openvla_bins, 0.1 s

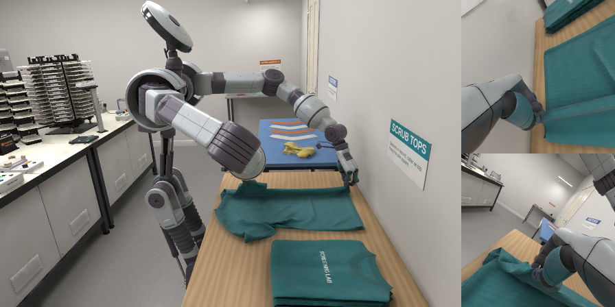R 76 136 1488, 10 77 63, 9 -64 77, 0, tips 21 45 153, 30 62 154, 8 60 154. L 570 144 1484, 19 84 51, -33 -44 84, 0, tips 21 -51 153, 31 -61 154, 7 -63 154. Base. Camera 763, -7 -94 -35

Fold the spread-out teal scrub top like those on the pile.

128 128 128 128 128 128 1 128 128 128 128 128 128 128 128 128 128 128 128 128 128 128 0 128 128 128 128 128 128 128 128 128 128 128 128
